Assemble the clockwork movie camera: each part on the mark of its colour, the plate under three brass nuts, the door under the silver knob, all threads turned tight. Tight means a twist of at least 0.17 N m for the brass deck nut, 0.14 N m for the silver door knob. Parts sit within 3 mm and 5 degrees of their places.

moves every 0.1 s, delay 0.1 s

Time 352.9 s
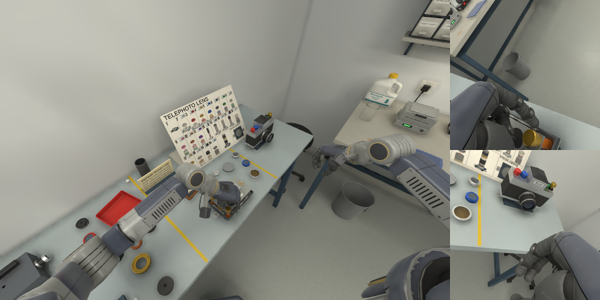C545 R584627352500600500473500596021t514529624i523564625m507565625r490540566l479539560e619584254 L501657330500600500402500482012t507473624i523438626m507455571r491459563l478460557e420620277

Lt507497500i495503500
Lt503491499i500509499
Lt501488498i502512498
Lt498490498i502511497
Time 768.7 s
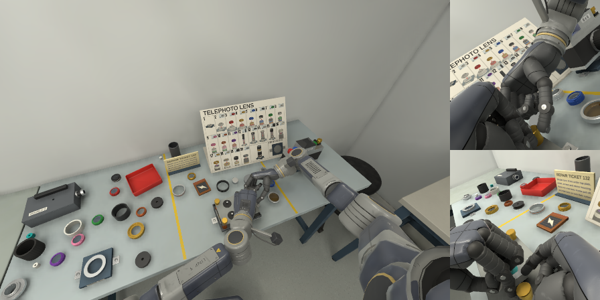C544 R524657342462559429412499547018t515523624i515571625m506543574r490540566l478539560e583606298 L523658340519583552487555418000t521456580i520465618m507456575r490460566l478461560e442635252

R502505503500501499500
R502506504 Li494470510
R502504503 Li494469511
hold
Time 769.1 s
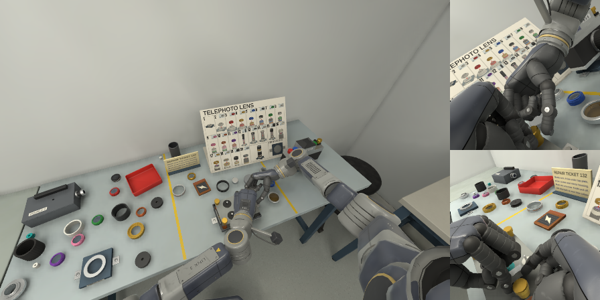C544 R525658342462559429412500548018t515524624i515570625m506543574r490540566l478539560e582606298 L523658340519583552487555417000t521456580i520465618m507456575r490460566l478461560e442635252

hold
hold
Li494469509
Li494468510
R500502502 Li494469509
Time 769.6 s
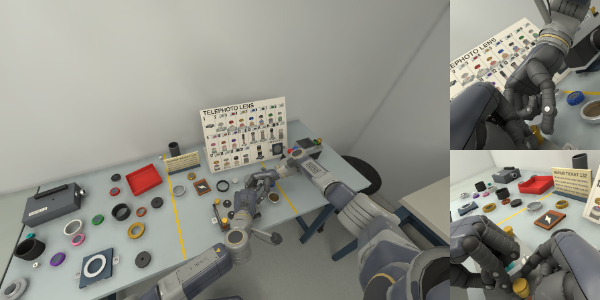C544 R525658342462559429412500548018t515524624i515570625m506543574r490540566l478539560e582606298 L523658340519583552487555417000t521456580i519464619m507456575r490460566l478461560e442635252

R500502504 Li494468509
R500502504 Li494467509
Li493464511
R500501502
